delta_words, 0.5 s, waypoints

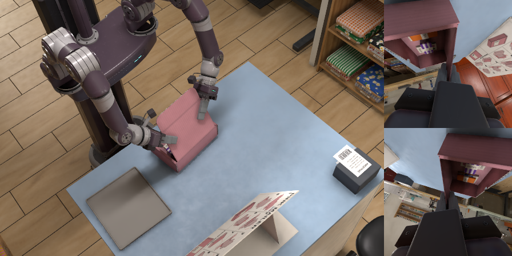R -172 1429 902, 69 67 29, -67 43 60, 9. L -73 1433 1005, -27 65 -71, 62 -44 -65, 11. Base. Camera 1584, -6 83 55, 100 7 0

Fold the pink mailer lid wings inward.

R away 2 tipaway 1 cw 1 close 4 L down 4 away 4 ccw 3 tipright 1 open 17 B500500500
